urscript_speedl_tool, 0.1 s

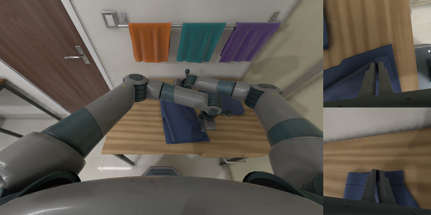R 101 647 665, -33 75 58, 91 41 0, 8. L 257 626 280, 14 99 1, -1 1 -100, 8. Base. Head 0 54. Camera 1482, 0 82 58, 100 0 0

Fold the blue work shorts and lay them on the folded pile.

speedl(in_tool([0.017, -0.045, -0.030, -0.08, -0.01, -0.05]), a=5) # right
rq_move(247) # right
speedl(in_tool([-0.057, 0.003, -0.133, 0.00, 0.00, 0.00]), a=5) # left
rq_move(241) # left
set_base([0.000, 0.000, 0.00])
set_head([0.00, 0.00])
